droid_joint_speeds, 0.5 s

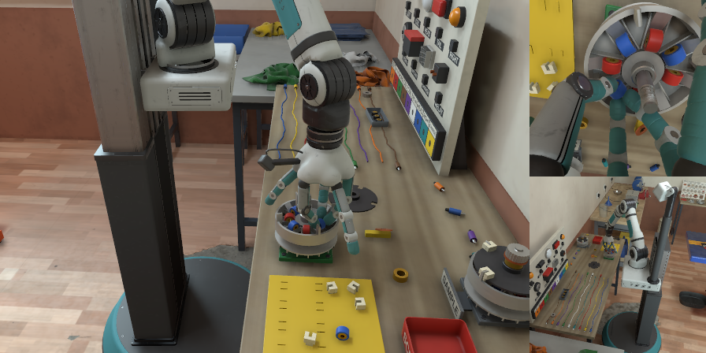R joints 56 31 110 -1 36 -96, 343 -424 84, 2 -4 -100, 76 65 -1, 10, tips 0 -14 147, 102 -33 138, 8 10 147, -7 10 147, -102 -33 138. Torso joints 729. Base. Camera 235 -1089 565, 1 86 -51, 100 -1 0

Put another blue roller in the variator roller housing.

[0.00, 0.02, 0.00, 0.00, -0.01, 0.00, 1.00, 0.000, 0.000, 0.000, 0.000, 0.000, 0.000, 0.000, 0.000, 0.000, -0.002, -0.001, -0.001, 0.000, 0.000, 0.000, 0.000, 0.000, 0.000, 0.000]
